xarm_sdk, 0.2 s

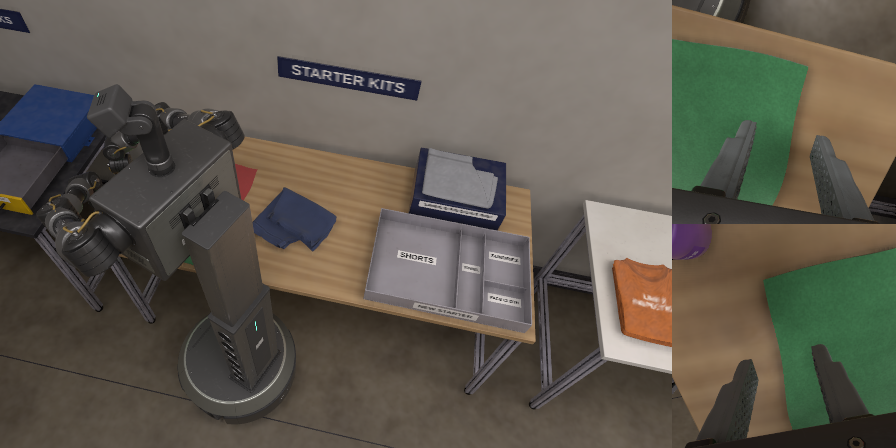R 558 -166 62, 0 0 -100, -94 -34 0, 44. L 499 -8 62, 0 0 -100, 94 34 0, 44. Base. Camera -756 520 1681, 27 -52 -81, -85 -52 5
right.set_servo_cartesian([557.6, -165.8, 62.0, 179.8, -0.1, -69.9])
right.set_gripper_position(338)
left.set_servo_cartesian([498.8, -7.5, 61.8, -179.9, 0.0, 110.2])
left.set_gripper_position(340)
base.move(0.0, 0.0, 0.0)

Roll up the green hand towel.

right.set_servo_cartesian([557.1, -165.1, 52.8, 179.8, -0.1, -69.8])
right.set_gripper_position(261)
left.set_servo_cartesian([498.5, -6.8, 53.6, -179.4, 0.2, 110.2])
left.set_gripper_position(263)
